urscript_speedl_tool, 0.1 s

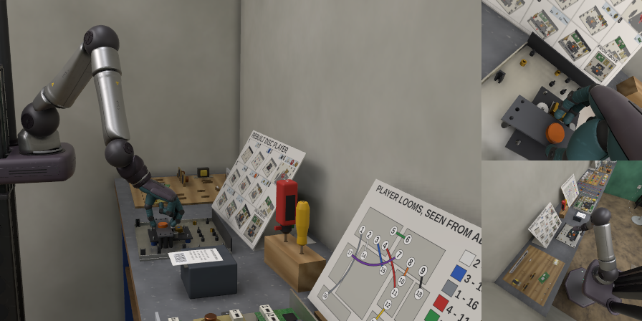R -215 491 1448, 0 100 1, 97 0 24, 37, tips 15 21 124, 24 73 125, 6 74 125, -10 41 60, -21 40 54. Base. Camera 1368, 0 21 98, 100 -1 0

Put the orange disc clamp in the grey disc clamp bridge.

speedl(in_tool([0.000, 0.000, 0.000, 0.00, 0.00, 0.00]), a=5)
rq_move(157)
set_thumb([0.000, 0.000, 0.000])
set_index([0.000, 0.000, 0.000])
set_middle([0.000, -0.029, -0.007])
set_ring([0.000, 0.006, 0.013])
set_little([0.000, 0.000, 0.000])
set_base([0.000, 0.000, 0.00])
